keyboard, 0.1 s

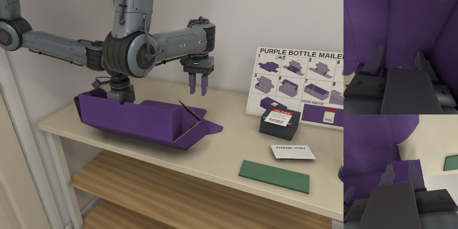R 83 376 873, 0 100 0, 91 0 -41, 32. L -185 460 826, -1 100 0, -41 0 -91, 68. Base. Camera 567, -2 47 88, 100 3 0

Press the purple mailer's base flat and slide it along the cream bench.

L> a2 f11 s5
